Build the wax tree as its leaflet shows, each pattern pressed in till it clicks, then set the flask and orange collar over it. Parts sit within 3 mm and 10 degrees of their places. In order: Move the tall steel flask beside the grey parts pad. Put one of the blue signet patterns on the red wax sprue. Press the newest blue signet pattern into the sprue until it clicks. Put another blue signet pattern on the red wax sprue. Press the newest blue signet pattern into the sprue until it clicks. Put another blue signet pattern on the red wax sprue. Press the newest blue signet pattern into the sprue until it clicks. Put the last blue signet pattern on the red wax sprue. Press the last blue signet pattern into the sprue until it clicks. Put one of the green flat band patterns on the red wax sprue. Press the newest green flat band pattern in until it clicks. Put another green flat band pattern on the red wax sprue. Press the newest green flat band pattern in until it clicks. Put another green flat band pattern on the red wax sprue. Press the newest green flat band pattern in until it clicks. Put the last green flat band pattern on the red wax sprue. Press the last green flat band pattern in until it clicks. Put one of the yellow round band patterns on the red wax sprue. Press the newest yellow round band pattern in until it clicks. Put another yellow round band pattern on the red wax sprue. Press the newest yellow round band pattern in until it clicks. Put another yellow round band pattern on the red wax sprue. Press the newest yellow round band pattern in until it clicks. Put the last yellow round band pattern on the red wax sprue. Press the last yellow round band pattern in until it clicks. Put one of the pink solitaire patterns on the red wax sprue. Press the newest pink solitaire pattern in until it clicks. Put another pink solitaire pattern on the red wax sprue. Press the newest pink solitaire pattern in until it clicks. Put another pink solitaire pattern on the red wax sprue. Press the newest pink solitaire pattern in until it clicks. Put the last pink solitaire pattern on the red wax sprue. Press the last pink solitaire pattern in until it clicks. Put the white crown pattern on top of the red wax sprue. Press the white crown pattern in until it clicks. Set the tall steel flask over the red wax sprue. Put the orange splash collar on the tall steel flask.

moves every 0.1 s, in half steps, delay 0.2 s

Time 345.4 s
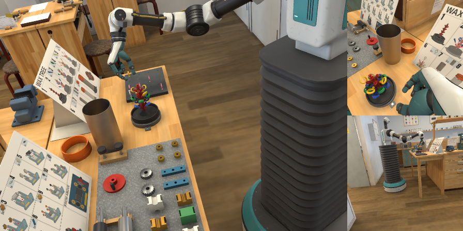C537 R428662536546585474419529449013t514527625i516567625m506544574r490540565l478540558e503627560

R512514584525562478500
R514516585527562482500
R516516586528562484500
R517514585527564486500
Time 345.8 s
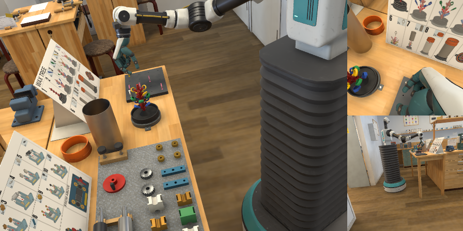C537 R429666555548581467414551501014t515526625i516567625m506544575r490540566l479539559e508627570

R517514585528564491500
R516514586529564494500
R516512586529562499500
R517514587530564504500
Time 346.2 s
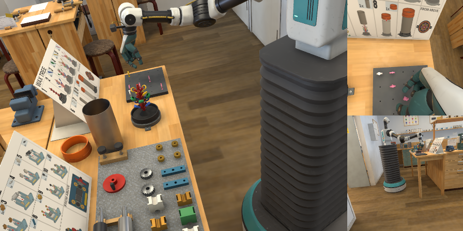C537 R431670571540584464427553543014t515526625i516567625m506544575r490540566l479539559e511627575

R517514587530564509500
R517512587531562511500
R518512590533560515500
R518512590534560521500
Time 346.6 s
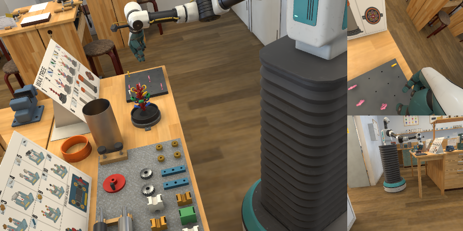C537 R434674592518593470458535584014t515526625i516567625m506544575r490540566l479539559e518625585

R517510585532554524500
R516510578529548525500
R514508567525540524500
R510506553520532521500
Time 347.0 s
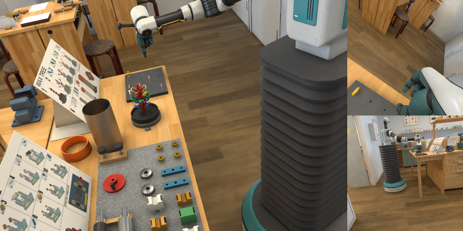C537 R436677611495599489491510599014t515526625i516567625m506544575r490540566l479539559e523624590

R508502533512520514500
R505500515
hold
R504496498
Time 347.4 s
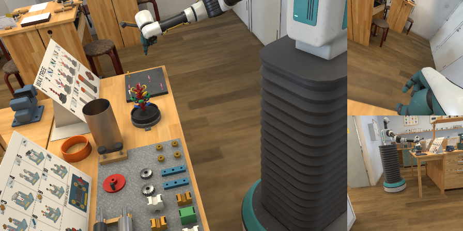C537 R436679619483599500506501600014t515526625i516567625m506544575r490540566l479539559e525625591

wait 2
B500500501
B498496511
B494491528
B491485545
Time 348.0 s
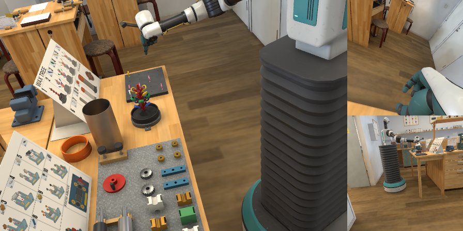C537 R436679620483599500506501600014t515526625i516567625m506544575r490540566l479539559e525625591

B489482554
B489481556
B490484548
B493489533
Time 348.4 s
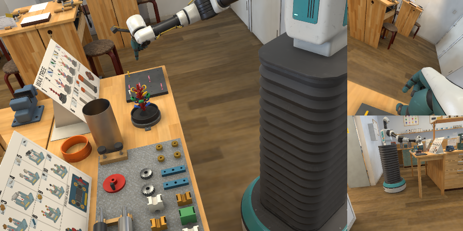C537 R421679604483599498492501600014t515526625i516567625m506544575r490540566l479539559e511625587

hold
hold
hold
hold
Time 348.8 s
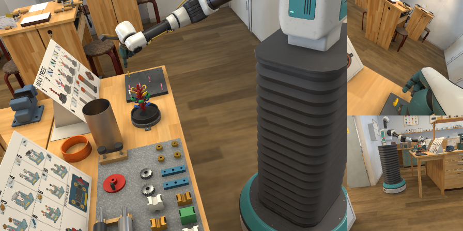C537 R412679594484599497484501599014t515526625i516567625m506544575r490540566l479539559e506625586

hold
hold
hold
hold
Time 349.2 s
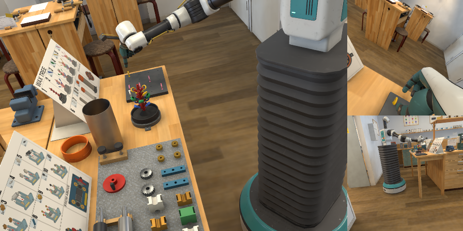C537 R413679594483599497484501599014t515526625i516567625m506544575r490540566l479539559e506625585

hold
E497499
E481496
E452490
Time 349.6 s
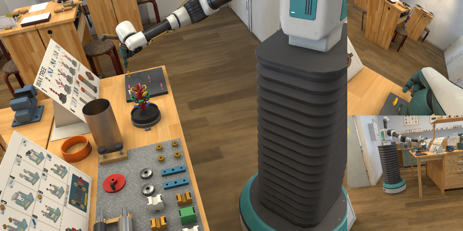C537 R413679594483599497485501599014t515526625i516567625m506544575r490540566l479539559e506625586

E418484
E387477
E367473
E360472
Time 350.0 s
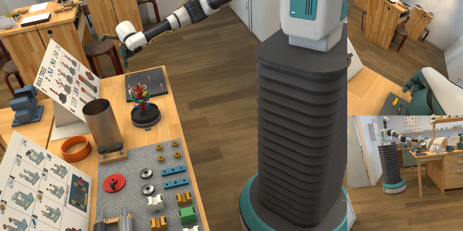C537 R413679594483599497485501599014t515526625i516567625m506544575r490540566l479539559e506625586

E367473
E388478
E422484
hold
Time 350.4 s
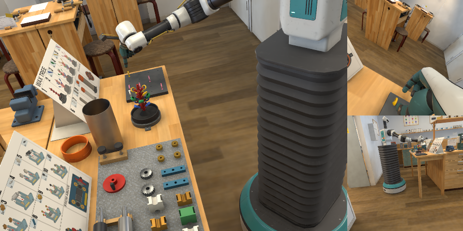C537 R413679594483599497485501599014t515526625i516567625m506544575r490540566l479539559e506625586

hold
hold
hold
hold
